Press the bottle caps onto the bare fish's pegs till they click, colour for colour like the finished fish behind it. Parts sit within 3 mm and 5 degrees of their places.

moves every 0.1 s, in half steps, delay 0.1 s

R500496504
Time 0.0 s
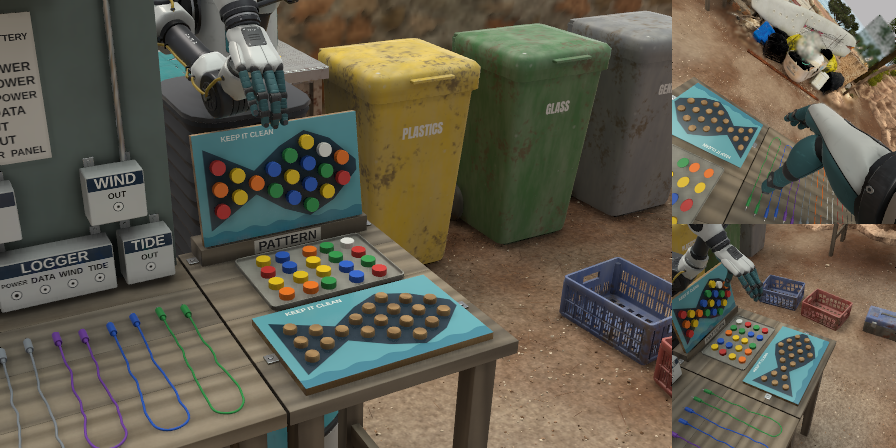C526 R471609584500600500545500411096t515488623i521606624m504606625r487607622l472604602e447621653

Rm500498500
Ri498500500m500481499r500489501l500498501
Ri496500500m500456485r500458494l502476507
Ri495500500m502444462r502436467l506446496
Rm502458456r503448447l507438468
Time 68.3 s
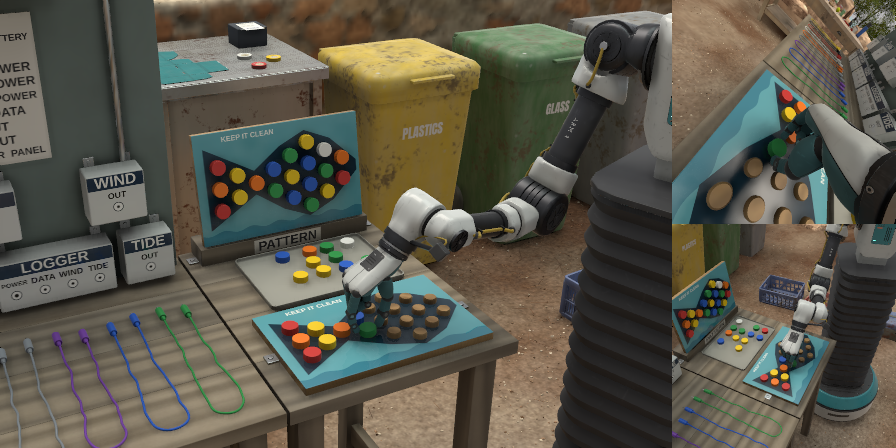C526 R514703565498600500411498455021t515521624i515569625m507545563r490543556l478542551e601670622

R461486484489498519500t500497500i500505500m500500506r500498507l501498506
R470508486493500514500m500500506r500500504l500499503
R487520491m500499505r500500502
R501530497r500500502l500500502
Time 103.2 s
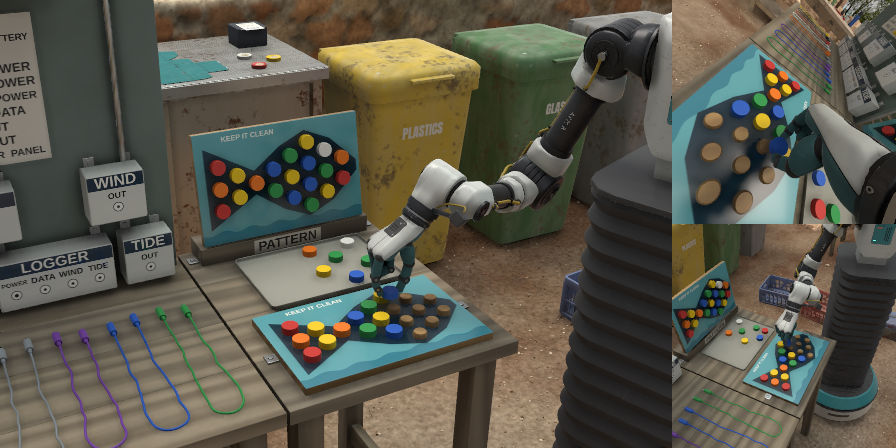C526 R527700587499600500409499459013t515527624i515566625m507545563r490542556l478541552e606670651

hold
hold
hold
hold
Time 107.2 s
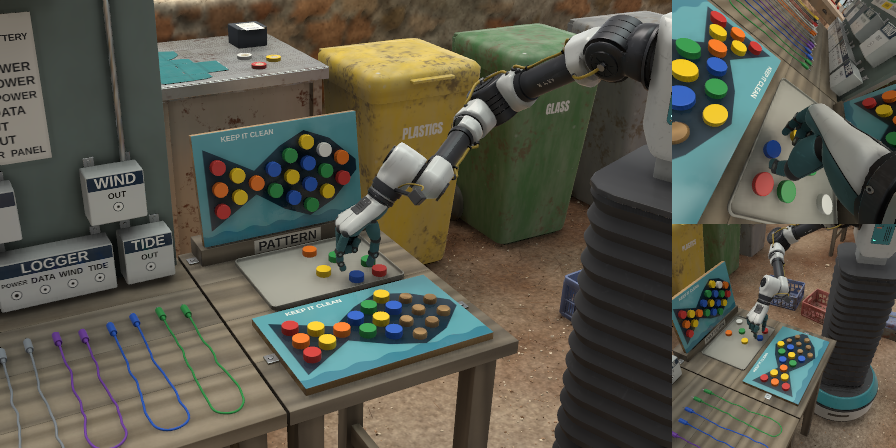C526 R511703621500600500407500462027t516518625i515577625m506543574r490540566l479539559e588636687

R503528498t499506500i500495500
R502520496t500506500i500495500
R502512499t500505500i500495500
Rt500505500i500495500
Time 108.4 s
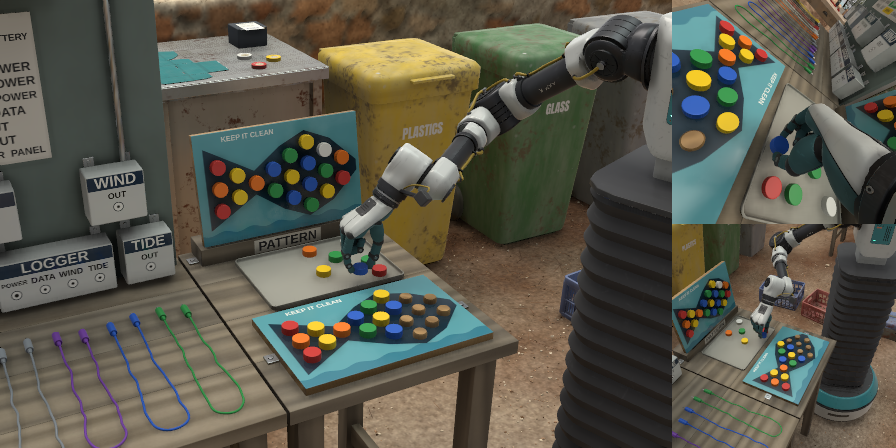C526 R514700615500600500408500462012t515529624i516568625m506543570r490540561l479540555e590641685

R547482403m500500497r500500497l500500498
R548490400500496500500
R549496399500496500500m500500497r500501498l500501498
R547500403500494500500
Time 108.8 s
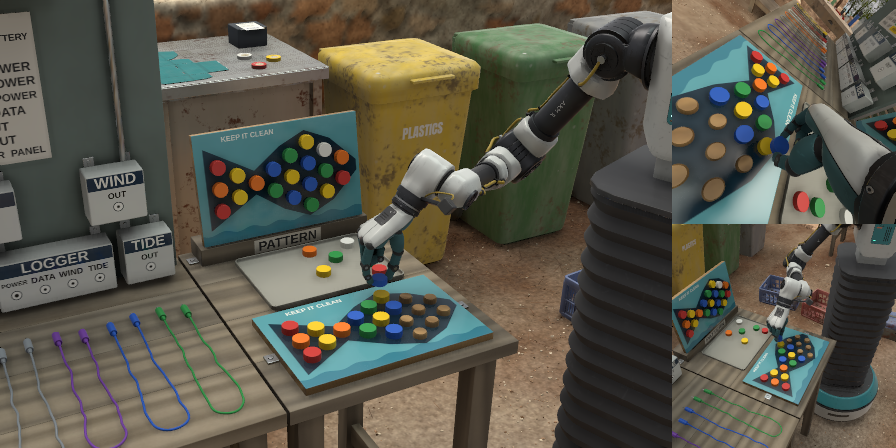C526 R523698596500600500409500459012t515529624i515568625m506543566r491540558l479540553e599661667

R545504407
R540508417500496500500i503480494m500501498r499501499l500501499
R531516437500496500500
R522522460500496500500
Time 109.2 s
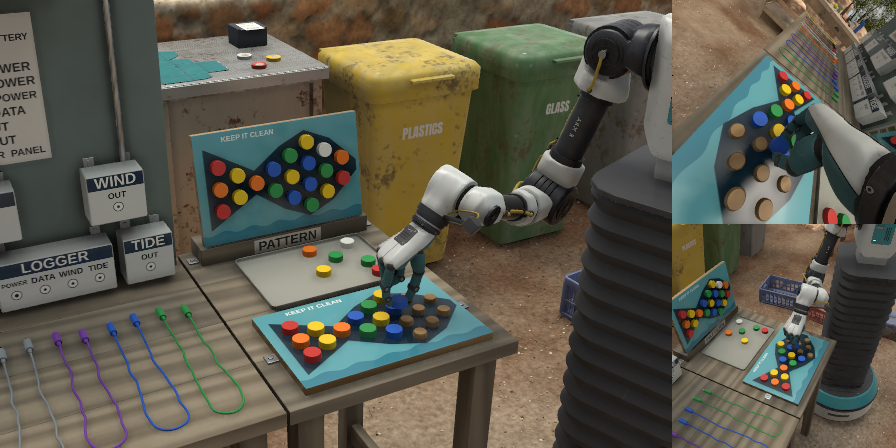C526 R531699578500600500410500456012t515529624i515568625m506544564r490541557l479541552e610674641

R511518481t503519494m500501499r500501499
hold
hold
hold
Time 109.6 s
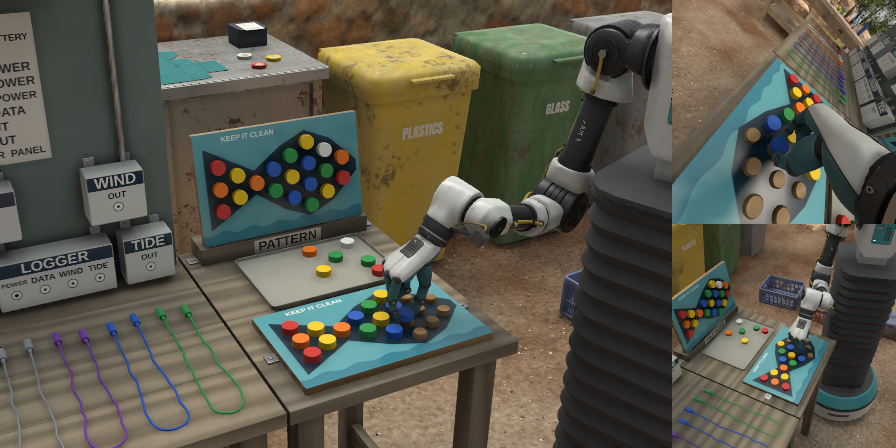C526 R533702575500600500411500455013t515529624i516568625m506545562r490542556l478541551e615675634

hold
R504510502t502515496i502485496
R507522503t500505499i500495499
Rt500499500i500501500
R502498499t500497500i500503500
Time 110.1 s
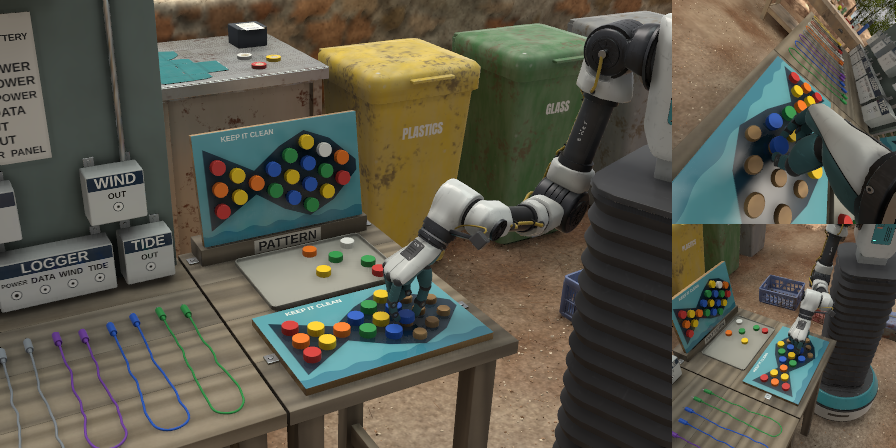C526 R534704575500600500411500455013t515528624i516568625m506545562r490542556l478541551e616675635

R499478498499500506500t500495500i500505500
R492468495496500512500t500489500i500509500m500499505r500500503l500499502
R475472487492500517500t500491500i500506500m500498507r500499504l500498505
R458486479490500518500t500494500i500502500m500499508r500498507l500499504
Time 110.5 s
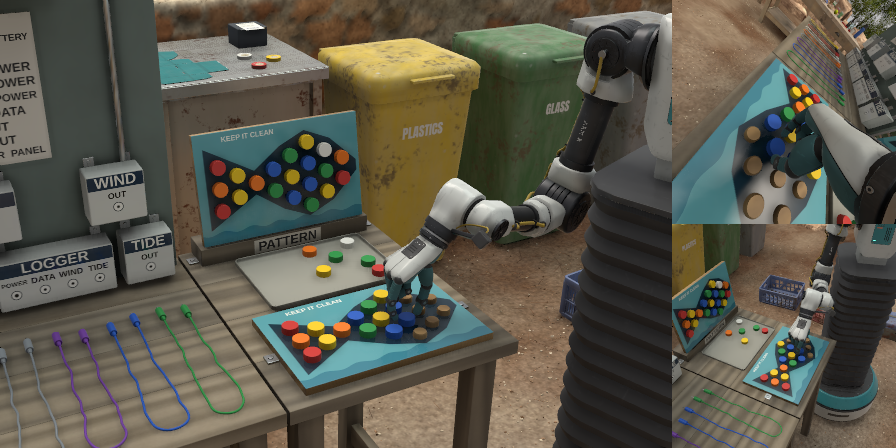C526 R533702575496600498411496455022t515523624i515574626m506545563r490542557l478541552e616675635

R465504482494500513500m500500506
R485518491m500500505r500500504l500500502
R501526497r500500502
R503534501t500503500r500500502
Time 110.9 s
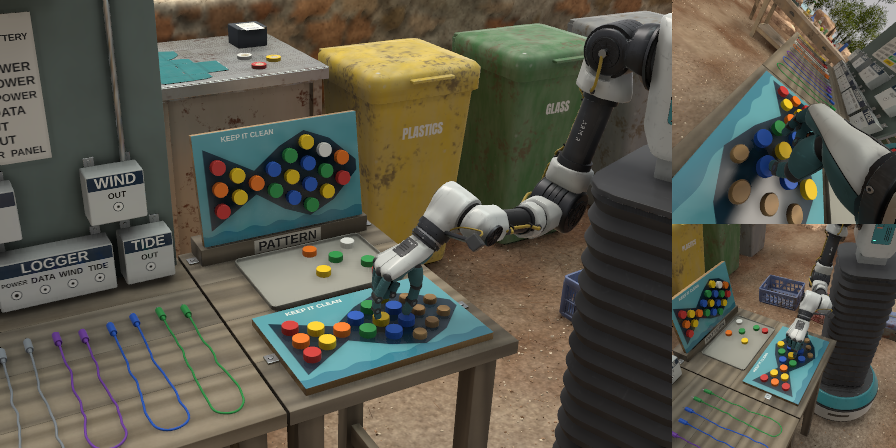C526 R526701572487599494412486455030t515515624i515577626m506544572r490540564l478540556e614675634

R503536501l501500502
hold
R500534500500500500500t502503501r500500501
Rl500500501
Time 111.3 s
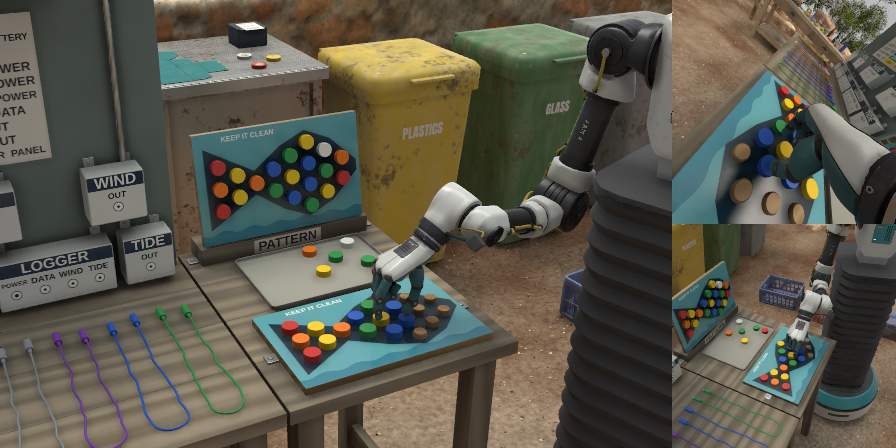C526 R527701572488599494412486455029t514516624i515576626m506543574r490540565l479540558e614675634

Rl500499501
R501518502
R501488502
R496474512499506503500t502504501
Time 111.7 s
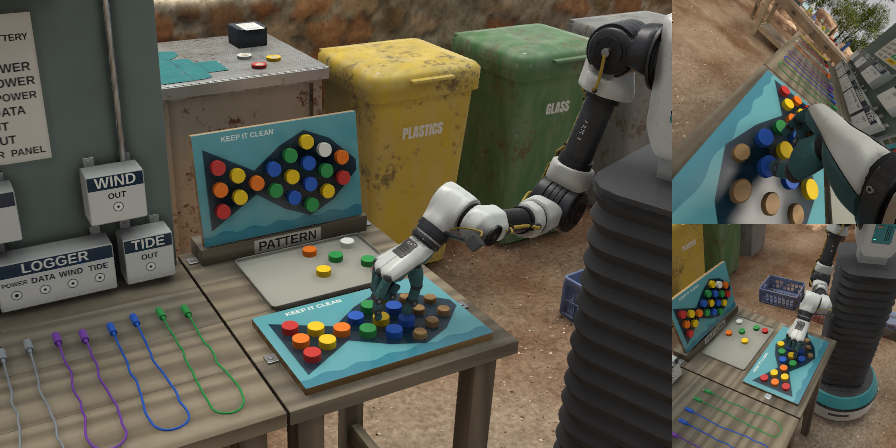C526 R527701572489599494412488455028t514516624i515576626m506543574r490540566l479539559e613675634

R489472531499516503500t501502501
R483484559499522498500t500499500
R473492584500526496500
R464496599501526494500t499498499
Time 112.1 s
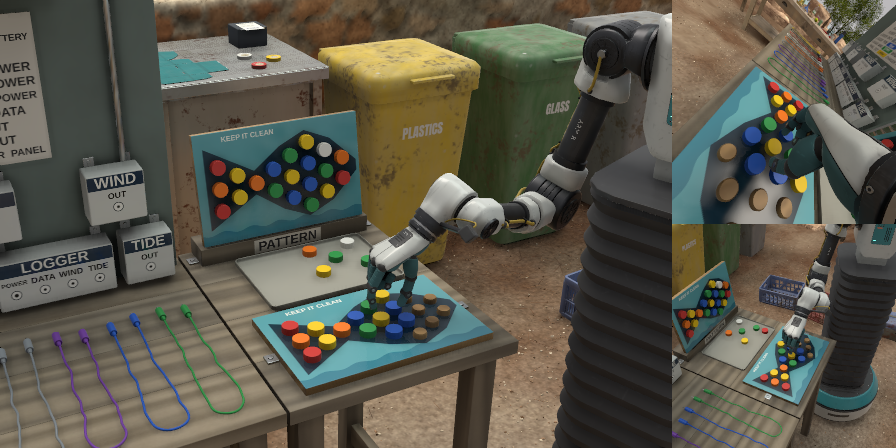C526 R524698578489599495408488463025t516519625i515576626m506543574r490540566l479539560e611674639

R462498603502526496500
R462498603502526496500
R462496603501526494500
R462496603501526494500
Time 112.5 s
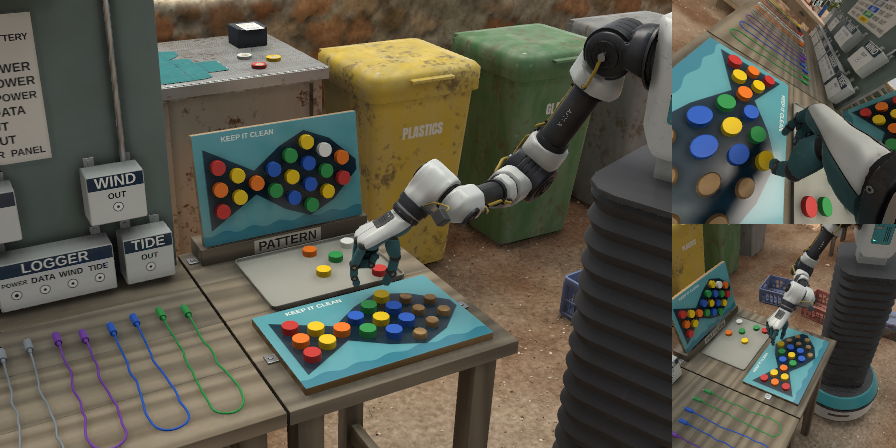C526 R517698598492600497402491480027t515517624i515576626m506543574r490540566l479539560e602666660

R462496603501526494500
R461496601501526494500
R461496601501526494500
R462500600502528496500
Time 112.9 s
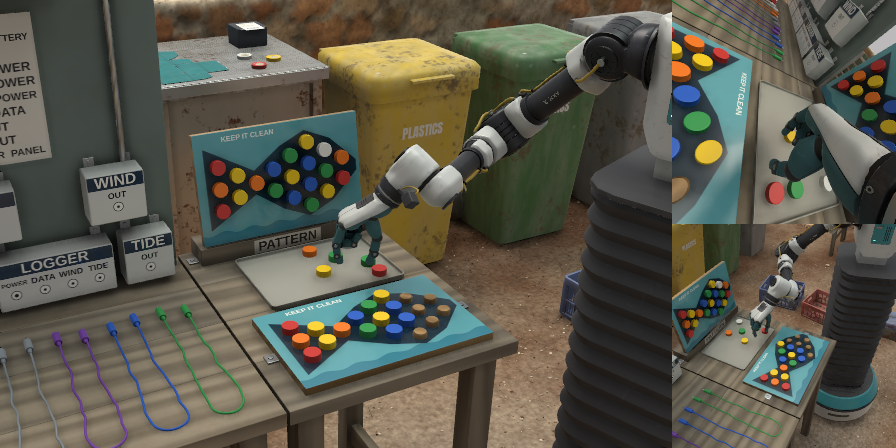C526 R509698619495600499400495498027t515517624i515576626m506543574r490540566l479539560e592648679

R465506594502526496500
R472514578501524494500
R480520553500522496500
R490520528501516497500
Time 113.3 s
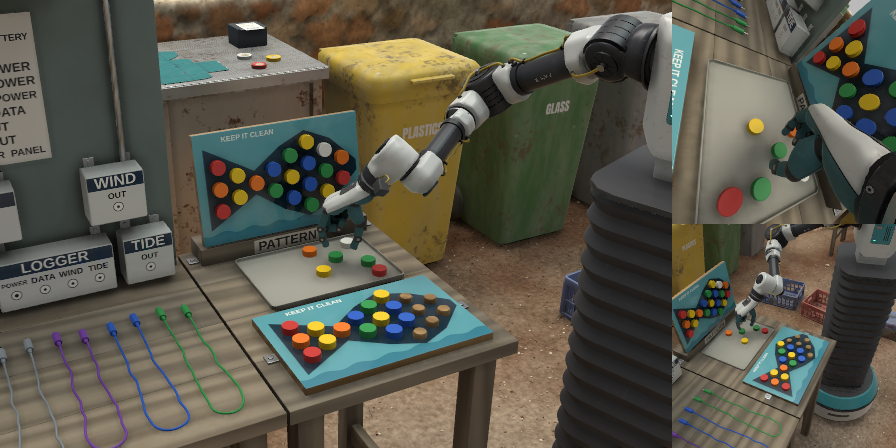C526 R502700638499600500401499515027t515517624i515576626m506543574r490540566l479539560e585630689

R498510511502508499500
hold
hold
hold
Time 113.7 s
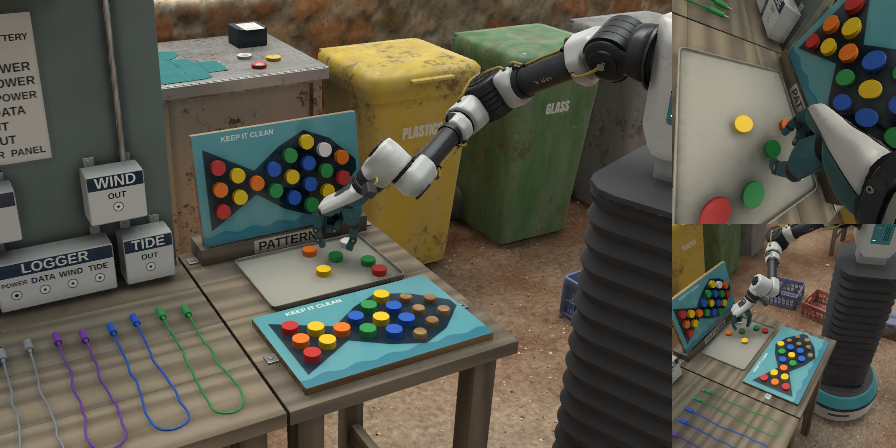C526 R501702642500600500403500522027t515517624i515576626m506543574r490540566l479539560e586634687

R501512497t500505500i500495500
R501526497498500501500
R502530496t500505500i500495500
R501520497t500504500i500494500
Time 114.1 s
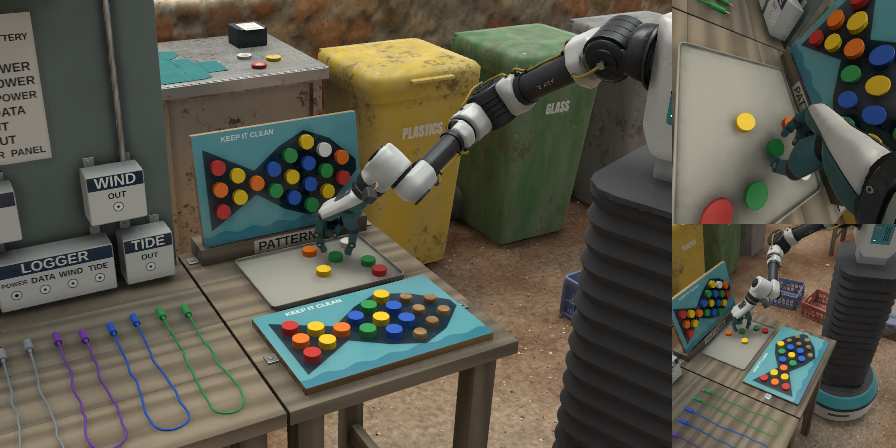C526 R501706642500600500403500522022t515521624i515572626m506543574r490540566l479539560e588638686

R502510499t500504500
R502504499t500504500i500494500
R502498499t500504500i500494500
R501492497t500501500i500498500
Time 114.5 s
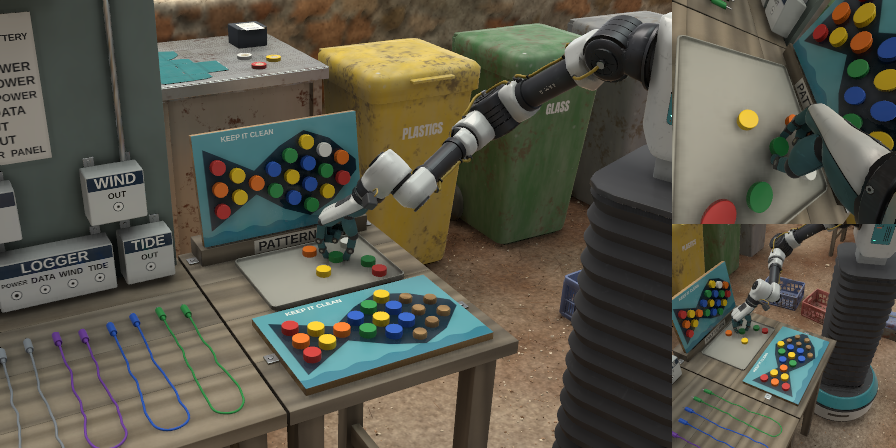C526 R501709642500600500403500522016t515525624i515568626m506543574r490540566l479539560e590642684

R502478496t500508498i501491497m500500499r500500499l500500499
R505462492t501516496i502484495m500500497r500500497l501500497
R513456475500492500500t502520494i503481493
R525460453500484500500t502520494m500500497r500500497l501501497
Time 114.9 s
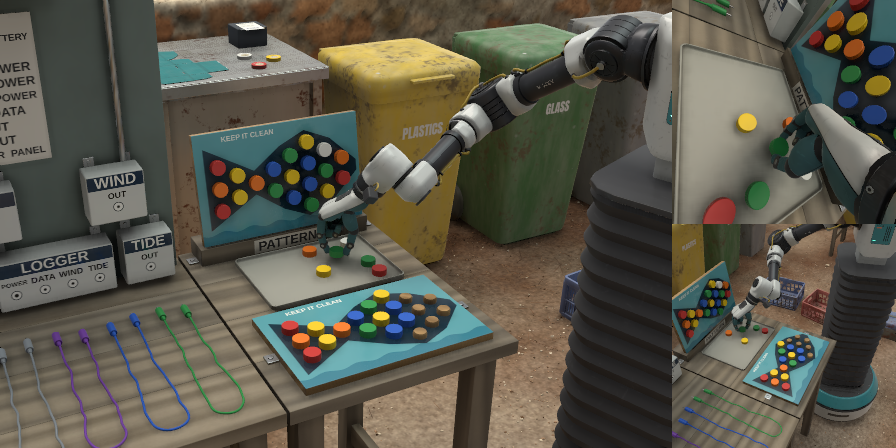C526 R501704641500600500402500522014t515526624i516565625m506544572r490540564l479539558e588638686

R536468427500478500500t502521494i503481494m500500497r500500497l501501497
R546472409500476500500t502520494m500500497r500500497
R551482398500476500500m500500497r500500497l500500498
R550492396500476500500i502480493m500500497r500500497l500500498
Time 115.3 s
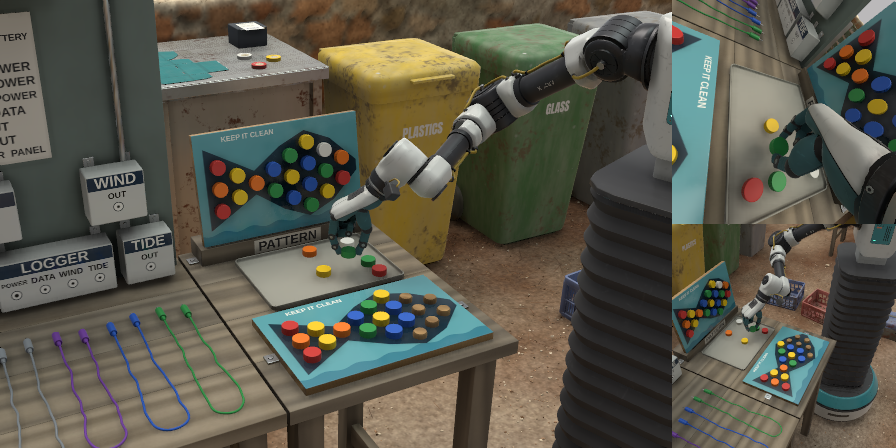C526 R508698626500600500400500507013t515527624i517566625m506544568r490540561l480540554e588639685

R550498396500476500500
R550498396500476500500m500500497r500501497l500501498
R551498398500478500500
R553498397500478500500
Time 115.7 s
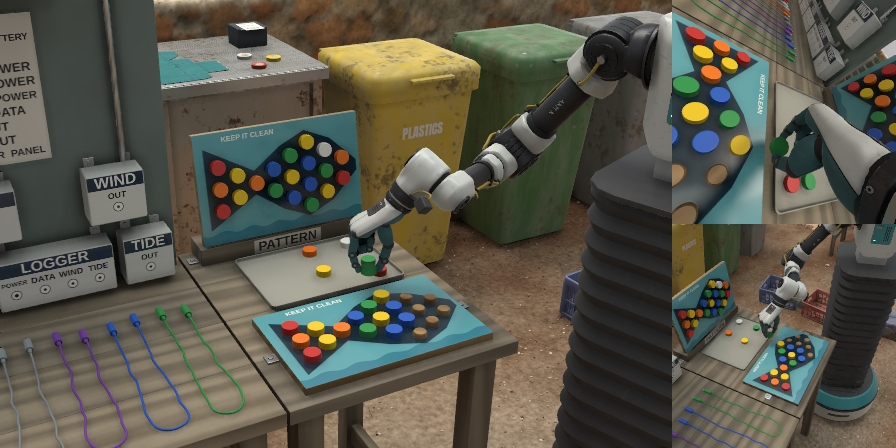C526 R518698606499600500400499491013t515527624i516566625m506544565r491541558l479540552e598659669

R551498398500476500500m500501498r499501499l500501499
R551498398500476500500
R551498398500476500500
R550500401500478500500r500502499
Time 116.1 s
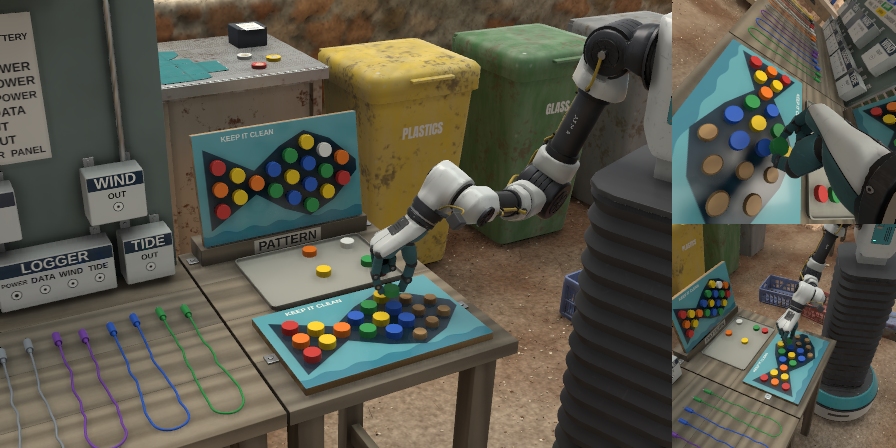C526 R528698586500600500403499475013t515527624i516566625m506545563r490542556l478541551e608672646

R548502405500476500500
R544506412500476500500
R533516436500480500500
R523522459500484500500
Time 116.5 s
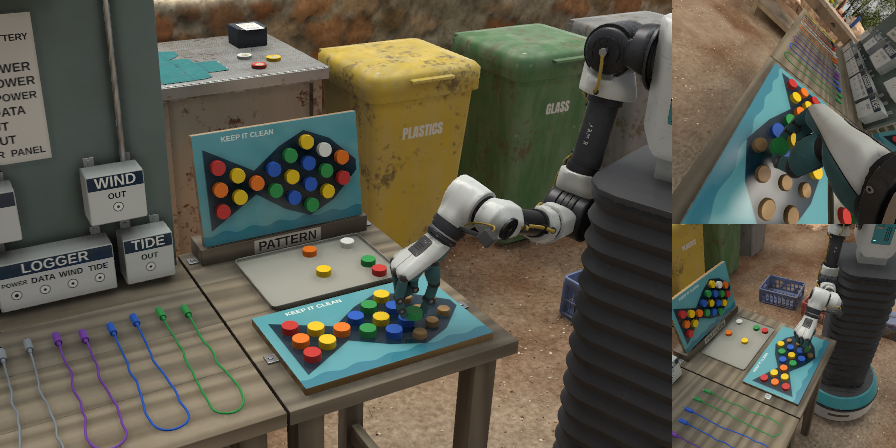C526 R537699568500600500408500460013t515527624i516566625m506545563r490543556l478542551e619676625

R511518481500490500500
hold
hold
hold
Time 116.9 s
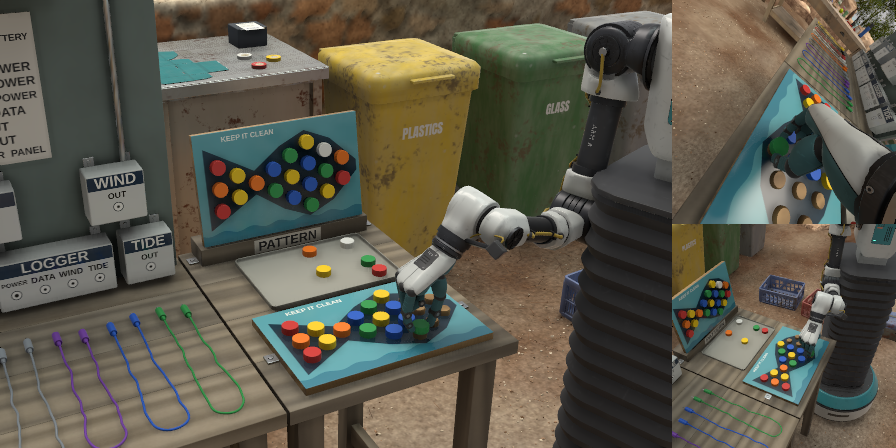C526 R538702564500600500411500455013t515527624i516566625m506545563r490543556l478542551e622676621

hold
R503510501t501510498i501490498
R504520502t499500500i500499500
Rt500498500i500502500
R501496502t500496500i500504500
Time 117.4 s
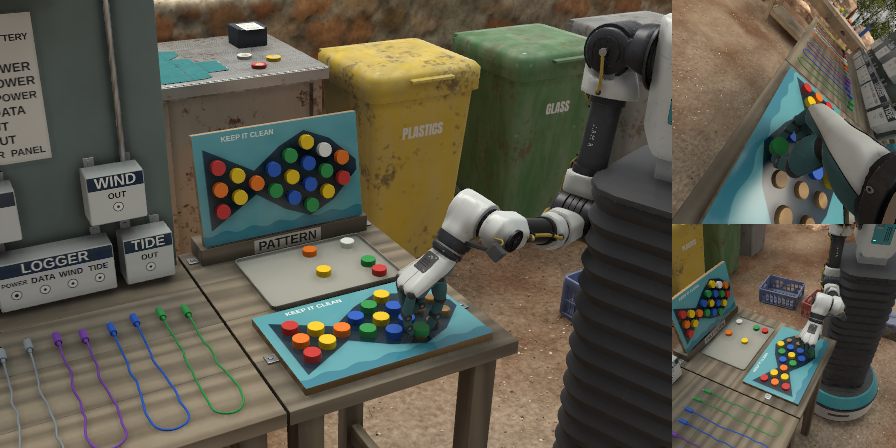C526 R539705564500600500411500455014t515526624i516567626m506545563r490543556l478542551e622676622

R501478497498492504500t500491500i500509500m500499503r500499502l500499501
R496466493495484510500i500509499m500499506r500496503l501497503
R479472482489476516500t500495500i499506499r500499505l500498505
R463486476489474519500i499502500m500500506r500499503
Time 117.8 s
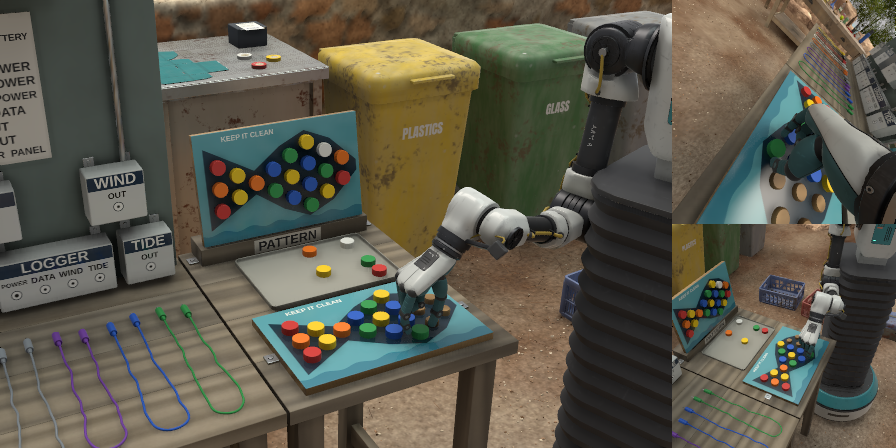C526 R538702564497600498413496450026t515519624i516575626m506544565r490542557l478540552e622676623

R469506482491482513500m500500506r500501505l500500503
R487518491l500501503
R501526497i500499500m500500503r500501503
R503534498r500500502l501500502
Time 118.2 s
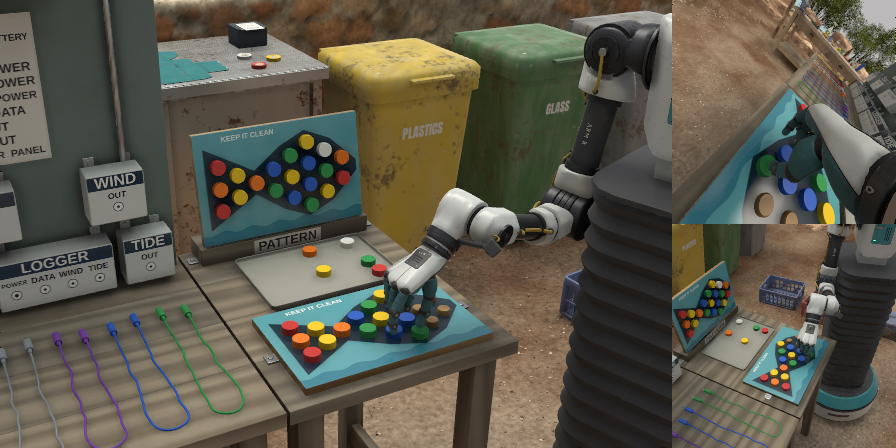C526 R532701560489599491421486441030t515515624i515577626m506543573r490541563l478539557e618676626

R502534499t500503501
hold
Rt501503501r500499501l500500501
hold
